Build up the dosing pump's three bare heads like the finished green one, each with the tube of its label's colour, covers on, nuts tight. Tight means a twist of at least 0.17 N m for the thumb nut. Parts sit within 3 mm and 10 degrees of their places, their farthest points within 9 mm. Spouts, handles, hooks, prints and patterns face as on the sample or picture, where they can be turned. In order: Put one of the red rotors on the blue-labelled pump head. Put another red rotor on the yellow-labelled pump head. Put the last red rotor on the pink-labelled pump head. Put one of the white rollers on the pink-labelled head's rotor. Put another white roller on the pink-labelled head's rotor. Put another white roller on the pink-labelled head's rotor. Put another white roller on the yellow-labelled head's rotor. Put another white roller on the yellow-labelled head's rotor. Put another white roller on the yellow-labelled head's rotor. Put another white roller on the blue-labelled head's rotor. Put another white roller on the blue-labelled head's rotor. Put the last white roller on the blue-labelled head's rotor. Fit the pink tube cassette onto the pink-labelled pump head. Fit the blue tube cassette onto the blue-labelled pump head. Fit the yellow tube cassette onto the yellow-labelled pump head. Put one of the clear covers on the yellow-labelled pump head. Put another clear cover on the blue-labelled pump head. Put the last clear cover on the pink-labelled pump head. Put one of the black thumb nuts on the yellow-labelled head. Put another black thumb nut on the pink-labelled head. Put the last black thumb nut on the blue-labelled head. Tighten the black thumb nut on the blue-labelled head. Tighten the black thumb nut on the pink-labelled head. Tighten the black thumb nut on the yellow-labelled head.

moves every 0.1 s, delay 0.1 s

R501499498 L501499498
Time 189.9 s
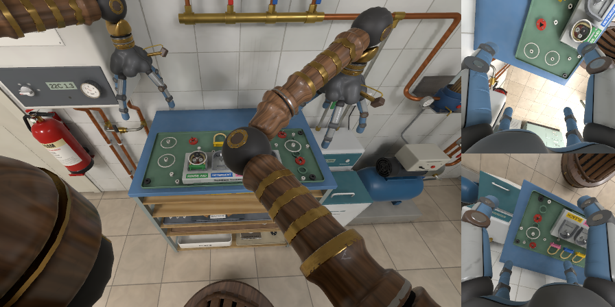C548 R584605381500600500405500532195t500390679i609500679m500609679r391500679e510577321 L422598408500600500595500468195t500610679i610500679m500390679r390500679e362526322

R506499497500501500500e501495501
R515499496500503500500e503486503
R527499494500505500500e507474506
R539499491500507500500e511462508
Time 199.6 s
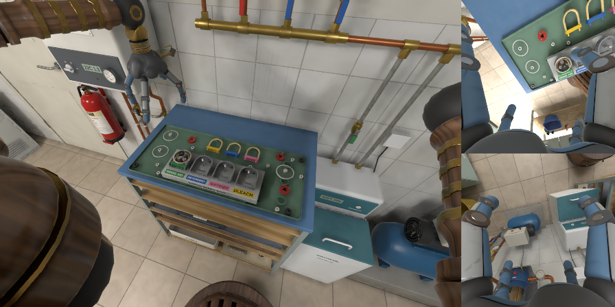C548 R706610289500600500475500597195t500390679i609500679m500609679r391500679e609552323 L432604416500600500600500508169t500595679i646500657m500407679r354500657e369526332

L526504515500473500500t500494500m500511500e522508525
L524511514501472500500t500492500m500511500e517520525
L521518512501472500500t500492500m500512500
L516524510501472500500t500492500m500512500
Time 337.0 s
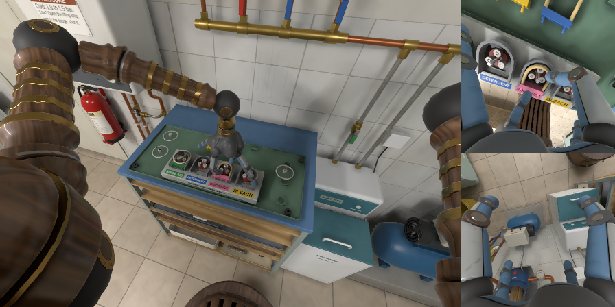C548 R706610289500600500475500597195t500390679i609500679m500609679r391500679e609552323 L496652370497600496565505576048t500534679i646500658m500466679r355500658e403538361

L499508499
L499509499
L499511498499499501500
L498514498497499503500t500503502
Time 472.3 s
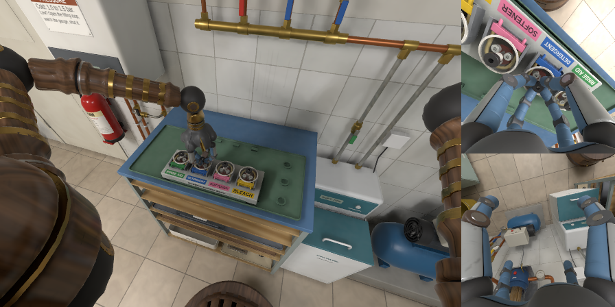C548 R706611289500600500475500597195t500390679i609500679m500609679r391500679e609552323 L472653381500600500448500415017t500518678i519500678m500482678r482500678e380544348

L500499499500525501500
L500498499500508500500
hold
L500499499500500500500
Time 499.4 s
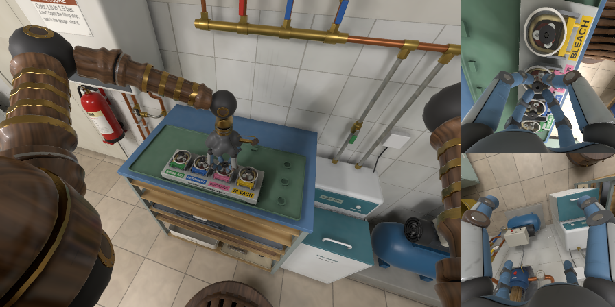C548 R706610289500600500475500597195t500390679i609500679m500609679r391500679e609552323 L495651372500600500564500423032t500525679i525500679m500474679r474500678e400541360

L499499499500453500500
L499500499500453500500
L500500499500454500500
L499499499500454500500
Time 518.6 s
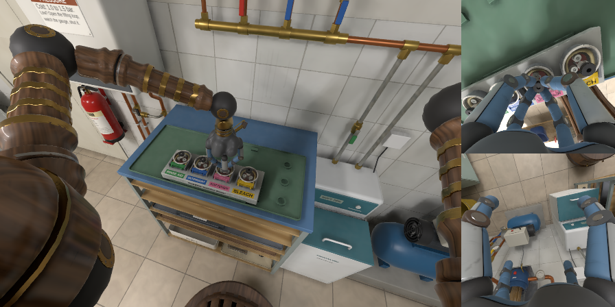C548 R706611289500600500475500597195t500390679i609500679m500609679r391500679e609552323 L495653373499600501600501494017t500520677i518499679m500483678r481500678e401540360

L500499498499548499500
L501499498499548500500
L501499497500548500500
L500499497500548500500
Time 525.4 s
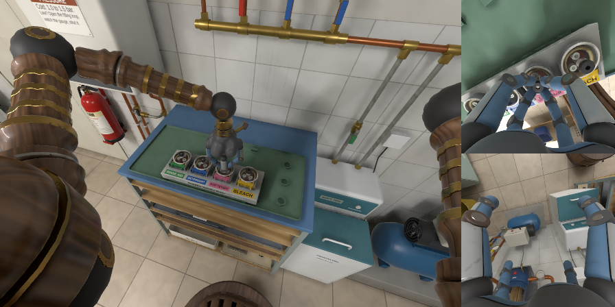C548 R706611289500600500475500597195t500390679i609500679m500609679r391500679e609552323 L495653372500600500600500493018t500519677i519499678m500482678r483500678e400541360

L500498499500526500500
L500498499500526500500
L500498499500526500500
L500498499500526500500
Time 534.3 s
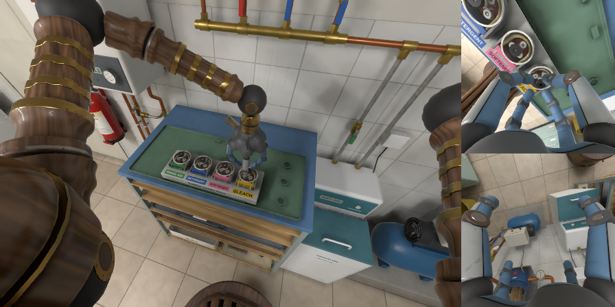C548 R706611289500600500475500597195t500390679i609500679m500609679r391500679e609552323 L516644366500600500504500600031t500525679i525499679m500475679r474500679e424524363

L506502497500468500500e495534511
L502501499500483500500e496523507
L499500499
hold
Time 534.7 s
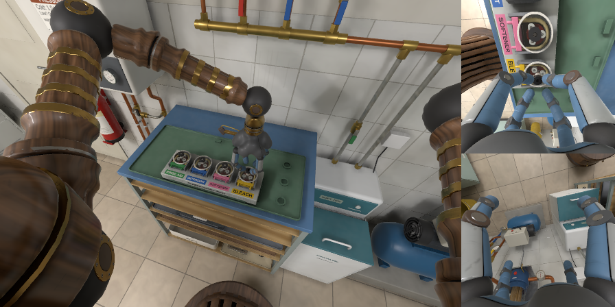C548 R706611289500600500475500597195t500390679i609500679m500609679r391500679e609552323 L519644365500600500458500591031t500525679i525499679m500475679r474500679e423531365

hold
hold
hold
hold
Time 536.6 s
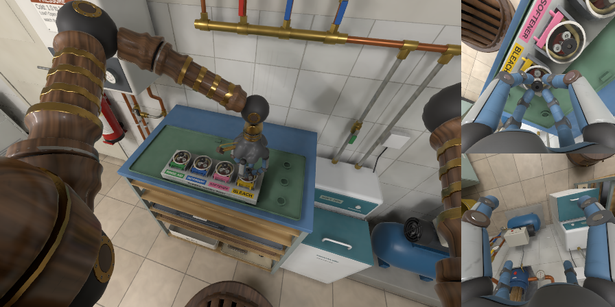C548 R706611289500600500475500597195t500390679i609500679m500609679r391500679e609552323 L519651365500600500412500547031t500525679i525499679m500475679r474500679e426532366

hold
hold
L499499499500506500500t500499500i498501500m500502500r502500500
L499499499500514500500t500495500i495501500m500505500r506500500
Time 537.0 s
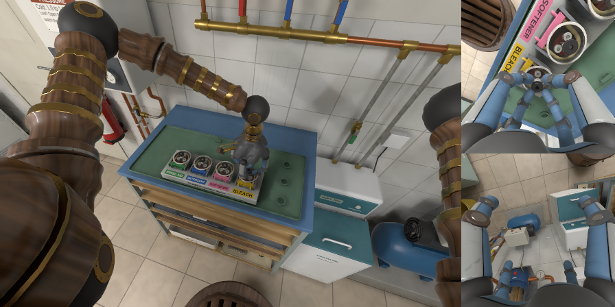C548 R706611289500600500475500597195t500390679i609500679m500609679r391500679e609552323 L519651365500600500412500548031t500525679i525499679m500475679r474500679e426532366

L499499499500528500500m500506500
L499500499500541500500t500495500i495500500m500506500r506500500
L499500499500547500500t500495500i494500500m501501499r506500499
L498500499500548500500t500495500i499500500r501500499
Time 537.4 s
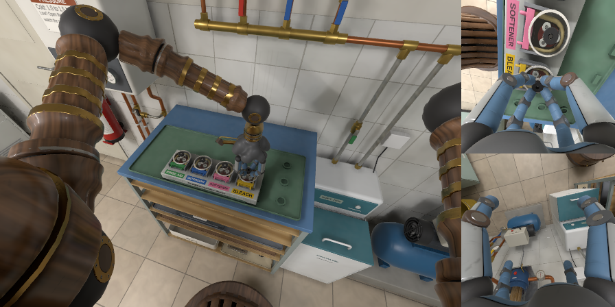C548 R706611289500600500475500597195t500390679i609500679m500609679r391500679e609552323 L519651365500600500444500583022t500520679i521500679m499479680r480500680e425534367

L498500499500548500500t500498499i495500497m501506497r506499497
L499500499500548499500t500492495i486501491m501518492r516499491
L499499499500548499500t500486491i477501486m500526486r526498485
L498499499500548500500t500483489i475500484m500528483r529498482
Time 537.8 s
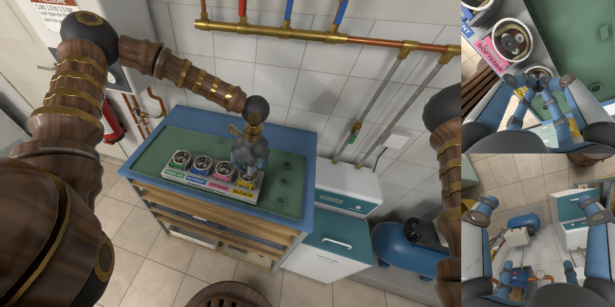C548 R706611288500600500475500597195t500390679i609500679m500609679r391500679e609552323 L519651365500600500513500599018t500518678i518500678m499480679r481501679e424536367

L498499499501548500500t500484490
L498499499501548500500i476500485m500526484
L498499499500548500500
L498499500500548500500
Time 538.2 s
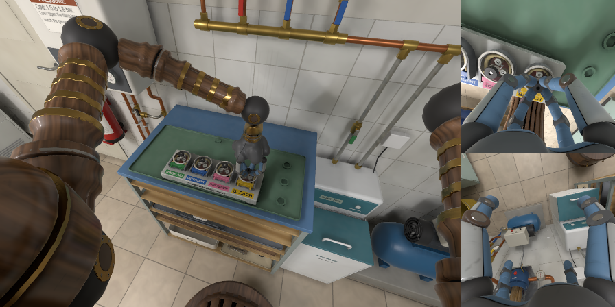C548 R706611288500600500475500597195t500390679i609500679m500609679r391500679e609552323 L519651365500600500576500565017t500518678i518500678m499481679r481502679e423538367

L498499500500548500500
L498499499501547500500r527497483
L498499499501547500500
L498499500500548500500
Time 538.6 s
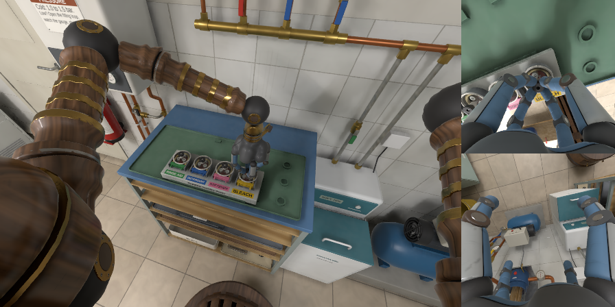C548 R706611288500600500475500597195t500390679i609500679m500609679r391500679e609552323 L519651365500600500600500499017t500518678i518501678m499481679r481502679e422540368

L498499500500548500500
L497499500500548500500
L497499500500548500500
L498499500500548500500
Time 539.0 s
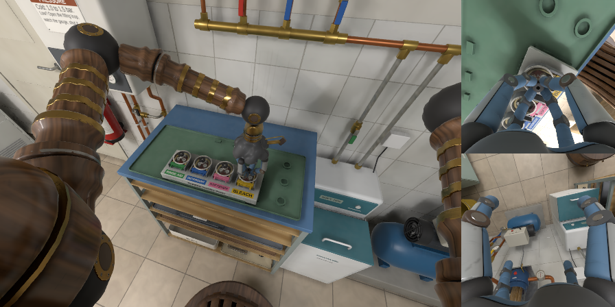C548 R706611288500600500475500597195t500390679i609500679m500609679r391500679e609552323 L519652365500600500574500432017t500518678i518501678m500482679r481502679e422542368

L498499500501548500500t500483490m498525485r527496483
L498499500501548500500
L497499500500548500500
L497499501500548500500
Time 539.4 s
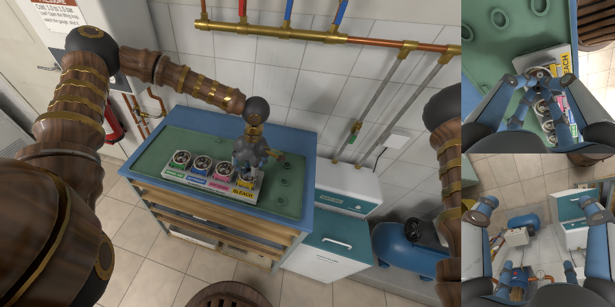C548 R706611289500600500475500597195t500390679i609500679m500609679r391500679e609552323 L519652365500600500510500400017t500518678i518501678m499481679r482501679e421543368

L498499501500548500500
L498499501500548500500
L498499501500547500500
L498499501501547500500
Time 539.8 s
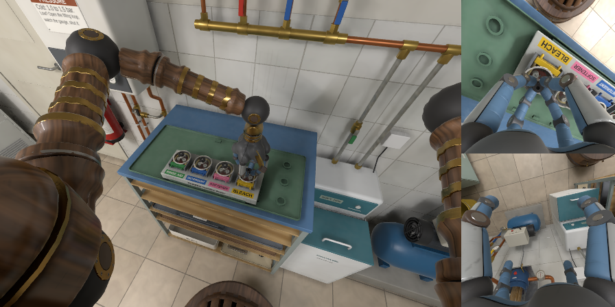C548 R706611289500600500475500597195t500390679i609500679m500609679r391500679e609552323 L519652365500600500441500419017t500518678i518501678m499481679r482501679e421544368

L498499501501548500500
L498499501500543500500
L498499501500525500500
L498499501500508500500
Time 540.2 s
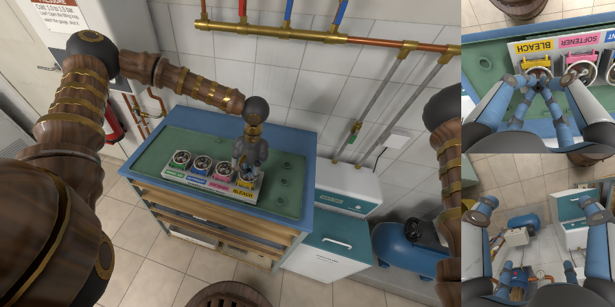C548 R706611289500600500475500597195t500390679i609500679m500609679r391500679e609552323 L519652365500600500404500471017t500518678i518500678m499481679r482501679e420545368

hold
hold
L499499499500500500500
hold
hold
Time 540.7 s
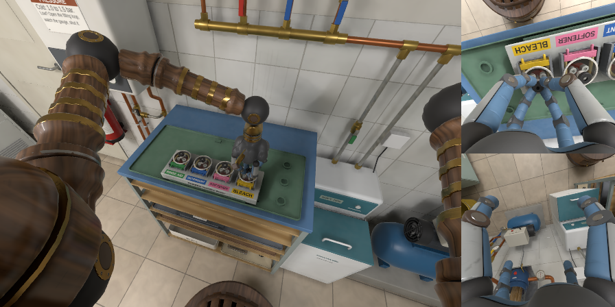C548 R706611289500600500475500597195t500390679i609500679m500609679r391500679e609552323 L519652365500600500403500475017t500518678i518500678m499481679r482501679e420545368

Li477499486m497526485
Lt500486492i481500489m497521488r523497487
L499499500500497500500t500495497i492500496m499508496r509499495
L499499501501493500500t500501500i501500500m501500500r499500500
L499499501501485500500t500501500i501500500m500499500r499500500
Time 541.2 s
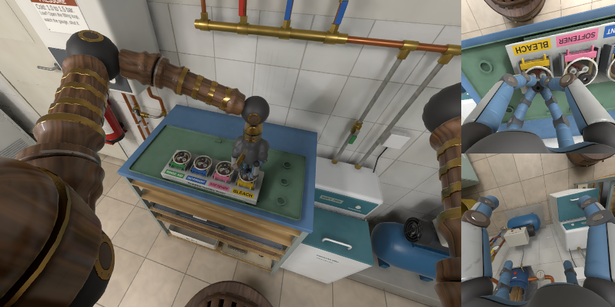C548 R706611289500600500475500597195t500390679i609500679m500609679r391500679e609552323 L519652365500600500404500472018t500518678i519501679m500480679r481501679e420545368

L499499500500477500500t500501500i501499500m499498500r498500500
L499499500500467500500t500502499i501499499m498498499r498500499
L499499500500458500500t500505499i504499499m499495499r494500499
L499499499500454500500t500506500i505498499r495500500
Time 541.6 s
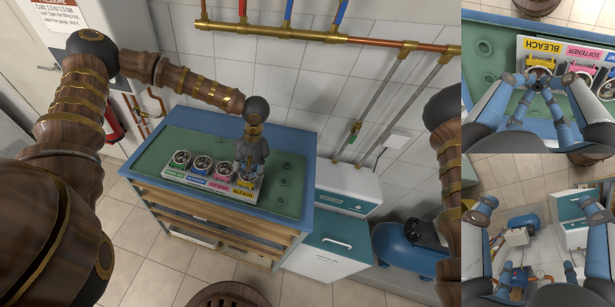C548 R706611289500600500475500597195t500390679i609500679m500609679r391500679e609552323 L519651365500600500423500436024t500521678i522501679m499478679r479501679e421545368

L499499499500454500500
L499500499500454499500t500501501
L499500499500454499500i500500501m501500500r499499500
L498499499500454500500
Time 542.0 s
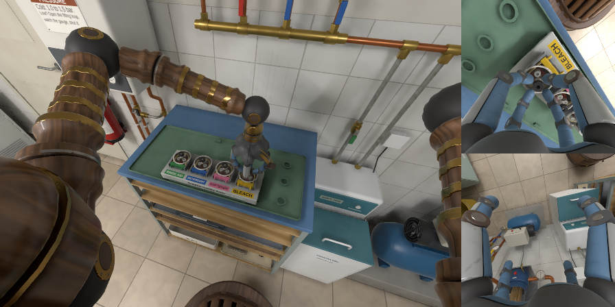C548 R706611289500600500475500597195t500390679i609500679m500609679r391500679e609552323 L519652365500600500483500401032t500526679i526500678m499474679r475501679e421544368

L499499499500454500500
L499499499500453500500
L499500499500453500500
L499500499500454500500
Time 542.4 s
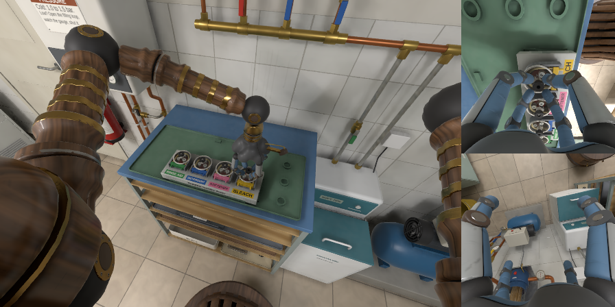C548 R706611289500600500475500597195t500390679i609500679m500609679r391500679e609552323 L519651365500600500551500414032t500525679i526500679m500474678r474500679e421543368

L499499499500454500500
L499499499500454500500
L499500499501454499500
L499500499501454499500
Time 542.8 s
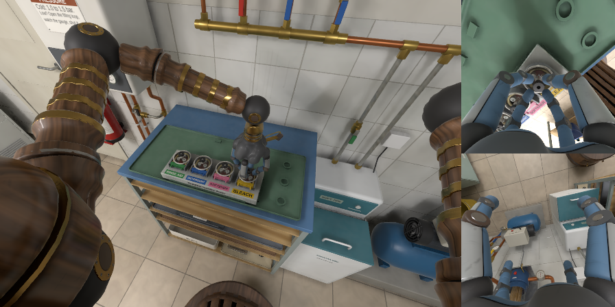C548 R706611289500600500475500597195t500390679i609500679m500609679r391500679e609552323 L519651365500600500594500467032t500525679i526500679m500474678r474500679e422542368

L499499499500454500500
L499499500500454500500
L499499500500453500500
L499499499500453500500
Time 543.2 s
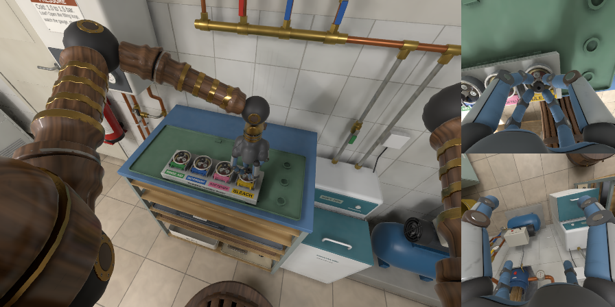C548 R706611289500600500475500597195t500390679i609500679m500609679r391500679e609552323 L519652365500600500593500536032t500525679i526500679m500474678r474500679e422540368

L499499499500454500500
L499499499500454500500
L499499499500454500500
L499500499500454500500
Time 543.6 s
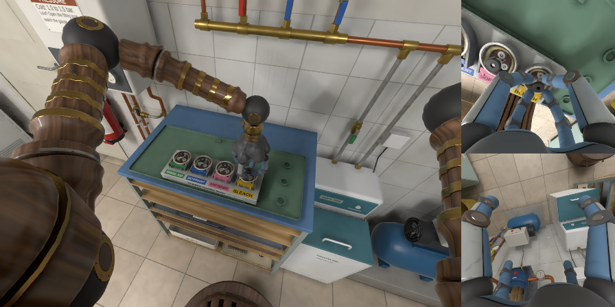C548 R706611289500600500475500597195t500390679i609500679m500609679r391500679e609552323 L519651365500600500548500588032t500525679i526500679m500474678r474500679e423539367

L499500499500454500500
L499499499500454500500
L499499499500454500500
L499499499500453500500
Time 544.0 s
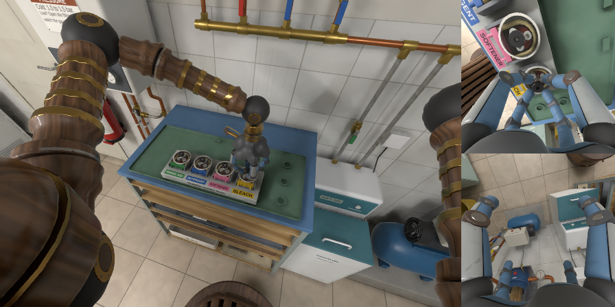C548 R706611289500600500475500597195t500390679i609500679m500609679r391500679e609552323 L519651365500600500480500598032t500525679i526500679m500474678r474500679e424537367

L499499499500453500500
L499499499501453500500
L499500499500457500500
L498500499500474500500
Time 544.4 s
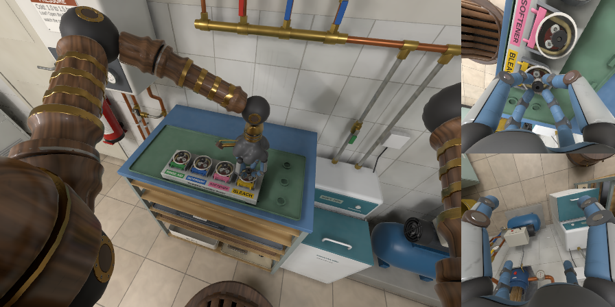C548 R706611289500600500475500597195t500390679i609500679m500609679r391500679e609552323 L519651365500600500421500561032t500525679i526500679m500474678r474500679e425534367

L498499500500491500500
hold
hold
L499500499500506500500t500497500i496500500m500503500r503500500
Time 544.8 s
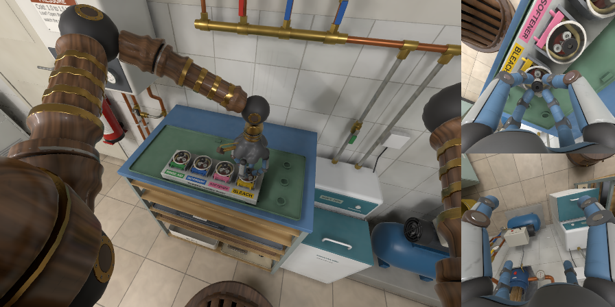C548 R706611289500600500475500597195t500390679i609500679m500609679r391500679e609552323 L519651365500600500413500548032t500525679i526500679m500474678r474500679e425533367

L499500499500514500500t500495500i495500500m500504500r505500500
L499500499500528500500t500495500i494500500m500504500
L499499499500541500500t500495500i494500500m500504500r505500500
L499499499500547499500t500495500i499500499m500499500r505500500
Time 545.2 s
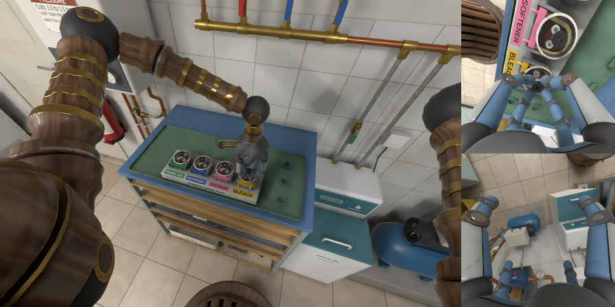C548 R706611289500600500475500597195t500390679i609500679m500609679r391500679e609552323 L519652365500600500432500573024t500521679i521499680m500477679r478500679e425534367

L499499499500548499500t500499499i497501498m500502499r502500499
L499500499500548500500t500493495i487501493m500512494r511500493
L499500499501548500500t500487491i478501488m500521488r521499487
L499499499501548500500t500483490i475500485m500525485r526498484
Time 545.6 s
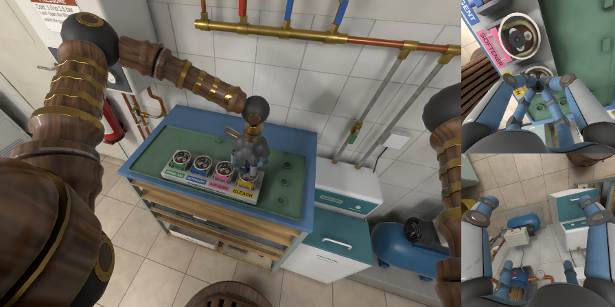C548 R706611288500600500475500597195t500390679i609500679m500609679r391500679e609552323 L519652365500600500497500600019t500518678i518500678m500480678r480501678e424537367

L499499499500548500500
L499499499500548500500m501523487
L499498499500548500500t500485491
L498498499500548500500i477501486
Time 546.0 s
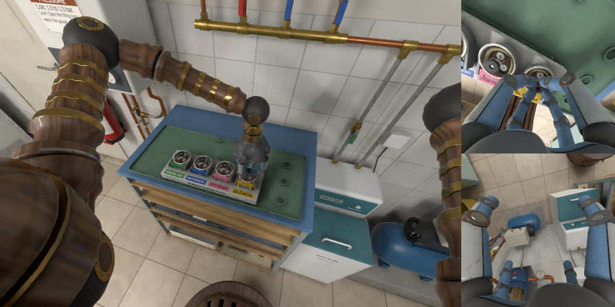C548 R706611288500600500475500597195t500390679i609500679m500609679r391500679e609552323 L519652365500600500564500576017t500517677i517500678m499480678r481501678e423539367

L498499499500548500500m501523486
L498499499500548500500
L498498499500548500500
L498499499500548500500
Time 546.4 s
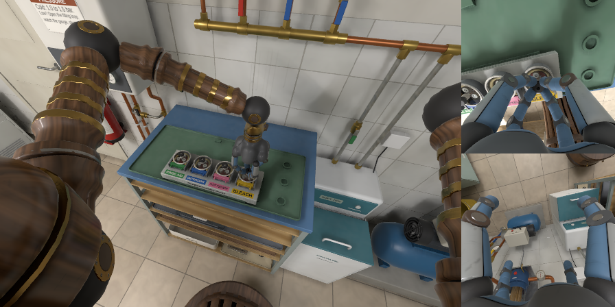C548 R706611288500600500475500597195t500390679i609500679m500609679r391500679e609552323 L519652365500600500599500514017t500517678i517500678m500481678r481501678e422540368

L497499499500548500500
L497498500500548500500
L497499500500547500500
L497499500500547500500
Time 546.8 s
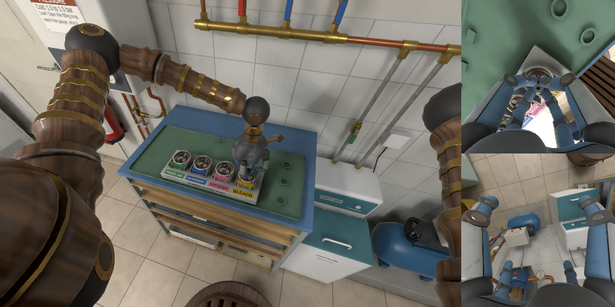C548 R706611288500600500475500597195t500390679i609500679m500609679r391500679e609552323 L519652365500600500583500445017t500518678i518501678m500481677r481501678e422542368

L497499500500548500500
L497499500500548500500i477499486m499522487
L497499501500548500500
L497499501500548500500
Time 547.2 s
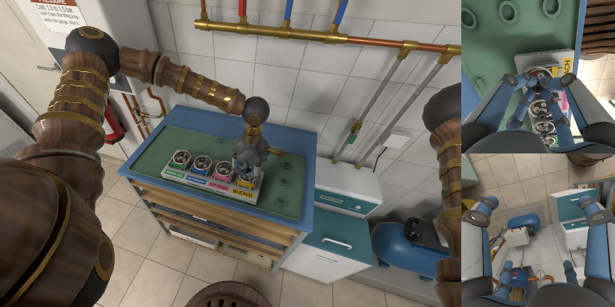C548 R706611289500600500475500597195t500390679i609500679m500609679r391500679e609552323 L519652365500600500526500403017t500518678i518500678m500481678r481501678e421543368

L497499501500548500500
L498499501501548500500
L498499501501547500500
L498499501500547500500
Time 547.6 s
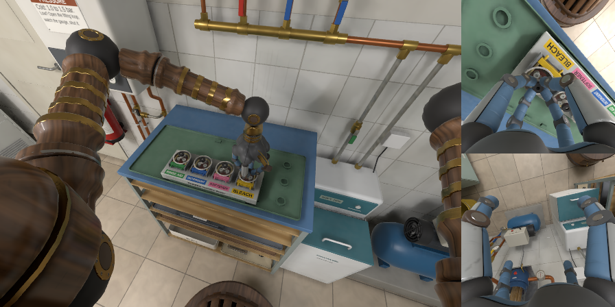C548 R706611289500600500475500597195t500390679i609500679m500609679r391500679e609552323 L519652365500600500455500411017t500517678i518500678m500481678r481501678e421545368

L498499501500548500500
L498499501501548500500
L498499501501543500500
L499499501501525500500
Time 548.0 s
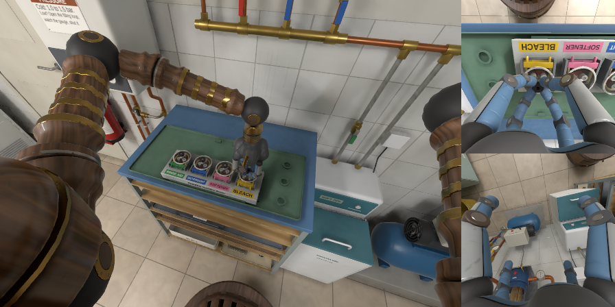C548 R706611289500600500475500597195t500390679i609500679m500609679r391500679e609552323 L519652365500600500407500462017t500517678i518500678m500481678r481501678e420546368

L499499501500508500500
hold
hold
L499499499500500500500
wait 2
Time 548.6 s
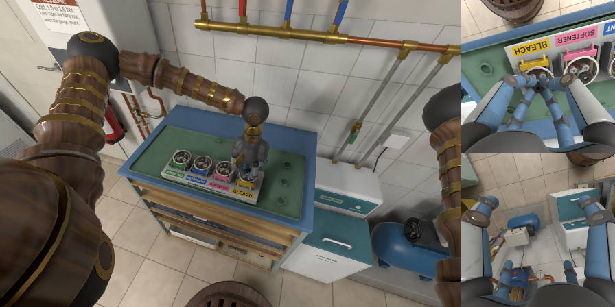C548 R706611289500600500475500597195t500390679i609500679m500609679r391500679e609552323 L519652364500600499403500477017t500517678i518500678m500481678r481501678e420546368

hold
L499499500501497500500t500488493i482501490m499519489r520498488
L499499501501492500500t500495498i493500497m500507497r508499496
L499499501501484500500t500501500i500499500m500499500r499500500
L499499501500476500500t500501500i501499500
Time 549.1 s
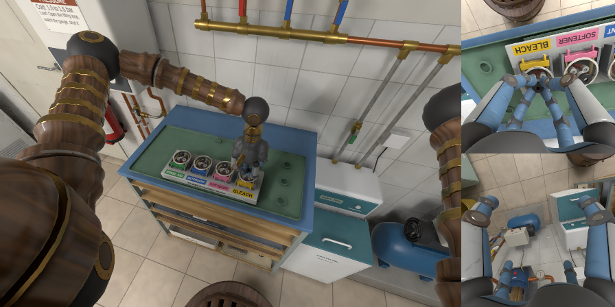C548 R706611289500600500475500597195t500390679i609500679m500609679r391500679e609552323 L519652365500600500404500471018t500518678i518501678m501481678r481501678e420546368

L499499501500466500500t500501499i501499499m499498499r498501499
L499499500500457500500t500502499i501499499m499498499r498500499
L499499499500454500500t500503499i502499499m499496500r496500500
L499499499500453500500i502498499r497500501
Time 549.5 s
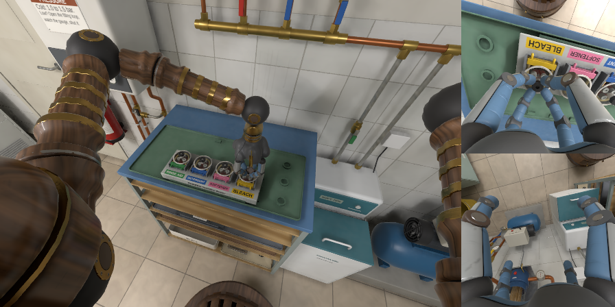C548 R706611289500600500475500597195t500390679i609500679m500609679r391500679e609552323 L519652365500600500429500430023t500521678i522501679m501478677r479501677e421545368

L499499500500453500500t500502500m500499501
L499500499500453500500
L499500499500454500500t500501501i502500501m500500501r499500501
L499499499501454500500t500502501m500499500r499499500
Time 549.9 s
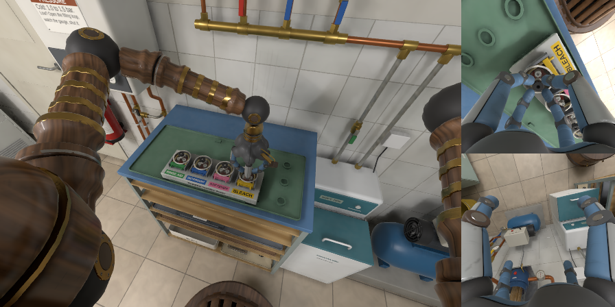C548 R706611289500600500475500597195t500390679i609500679m500609679r391500679e609552323 L519652365500600500492500400028t500523678i523499678m500476678r476501678e421544368

L499499499501453500500m500499500r499499500
L499499499500453499500r499499500
L499500499500454499500
L498500499500454500500
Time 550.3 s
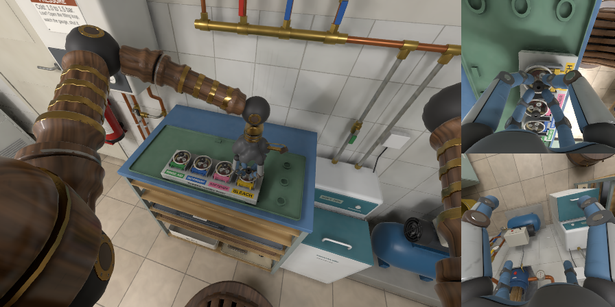C548 R706611289500600500475500597195t500390679i609500679m500609679r391500679e609552323 L519652365500600500559500419031t500525678i525500679m500475678r475500678e422543368

L498499499500454500500
L499499499500453500500
L499499499500453500500
L499499499500454500500
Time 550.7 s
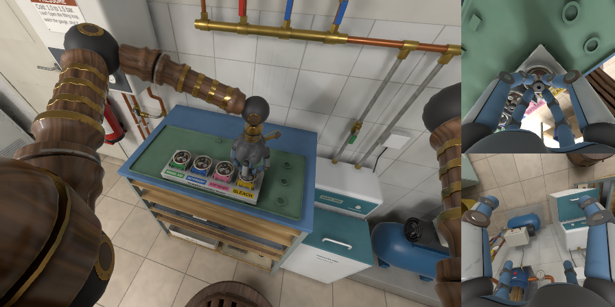C548 R706611289500600500475500597195t500390679i609500679m500609679r391500679e609552323 L519652365500600500599500485031t500525679i525500679m500475678r475500678e422541368

L499499499500454500500
L499500499501454500500
L499500500501453500500
L500499499500453499500
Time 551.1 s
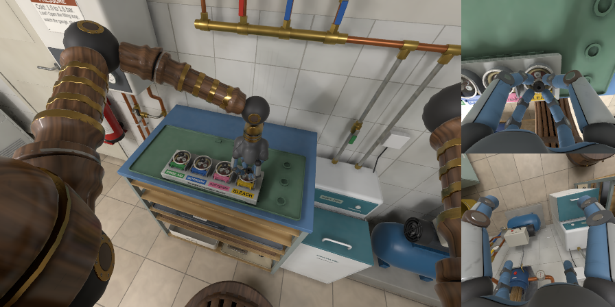C548 R706611289500600500475500597195t500390679i609500679m500609679r391500679e609552323 L519652365500600500589500545031t500525679i525500679m500475678r475500678e423540368

L499499499500454499500
L499499499500454500500
L499499499500453500500
L499500499500453500500
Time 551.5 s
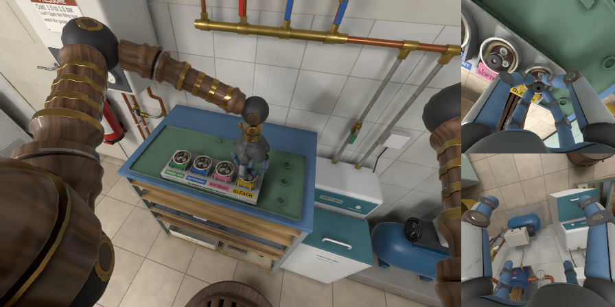C548 R706611289500600500475500597195t500390679i609500679m500609679r391500679e609552323 L519652365500600500539500592031t500525679i525500679m500475678r475500678e423539367

L499500499500454500500
L499499499500454500500
L499499499500453500500
L499499499500453500500
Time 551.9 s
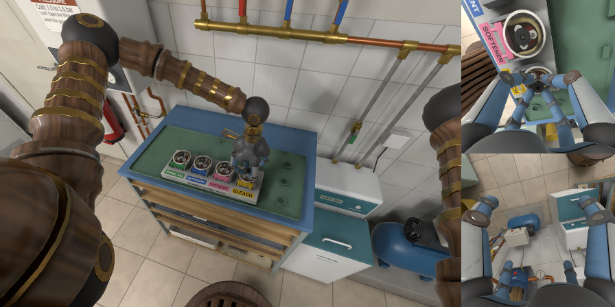C548 R706611289500600500475500597195t500390679i609500679m500609679r391500679e609552323 L519652365500600500470500595031t500525679i525500679m500475678r475500678e424537367

L499499500500454500500
L499499500500458500500
L499500499500475500500
hold
